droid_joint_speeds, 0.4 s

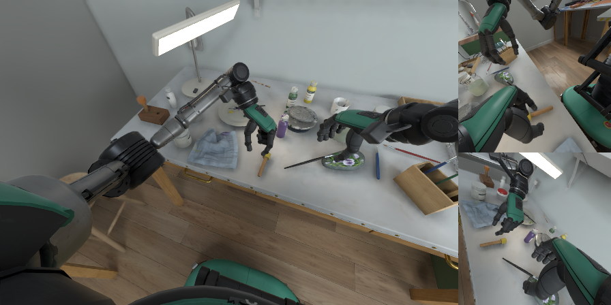R joints 33 35 -22 122 48 -83 10, 485 -118 145, 0 10 -99, 84 54 5, 50, tips 15 14 124, 21 79 125, 4 79 125, -12 80 122, -27 82 109. L joints 57 18 -40 69 82 -101 -53, 487 65 68, -35 5 -93, 10 99 2, 16, tips 15 -25 124, 15 -69 126, 6 -43 74, -10 -40 66, -22 -39 60. Torso joints 215. Base. Camera 145 25 506, 56 22 -80, 30 -95 -5

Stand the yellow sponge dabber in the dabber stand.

[0.00, 0.00, 0.00, 0.00, 0.00, 0.00, 0.00, 0.48, 0.000, 0.000, 0.000, 0.000, 0.000, 0.000, 0.000, 0.000, 0.000, 0.000, 0.000, 0.000, 0.000, 0.000, 0.000, 0.09, -0.19, -0.13, -0.34, 0.03, 0.06, -0.08, 0.83, 0.000, 0.000, 0.000, 0.000, 0.000, 0.000, 0.000, 0.000, 0.000, 0.000, 0.000, 0.000, 0.000, 0.000, 0.000, 0.001, 0.000, 0.000, 0.000]
